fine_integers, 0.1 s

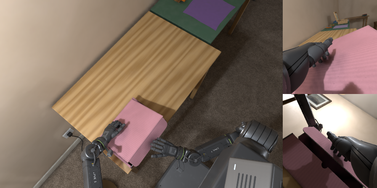R 359 -8 88, 87 26 -42, 36 25 90, 0, tips 54 80 67, 19 68 88, 4 70 93, -11 66 89, -27 57 76. L 525 37 100, -37 -46 -81, -55 81 -21, 0, tips 54 -80 67, 20 -68 88, 4 -70 93, -11 -66 89, -27 -58 77. Base. Camera 275 125 1116, 27 -29 -92, -78 -62 -4
35925,-770,8812,11797,18328,10547,0,5385,8020,6732,1945,6789,8808,393,7018,9336,-1092,6586,8895,-2699,5728,7640,52519,3664,9986,6773,-24996,4956,0,5379,-8015,6728,1981,-6789,8801,382,-7042,9350,-1101,-6551,8850,-2655,-5768,7676,0,0,0

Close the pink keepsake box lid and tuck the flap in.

35989,-752,8750,11811,18343,10543,60,5459,7925,6757,1944,6776,8804,393,6939,9399,-1097,6613,8882,-2703,5730,7635,52388,3742,9622,6780,-24989,4946,0,5408,-8029,6687,1984,-6792,8796,385,-7057,9354,-1105,-6547,8870,-2659,-5764,7680,7,-15,1
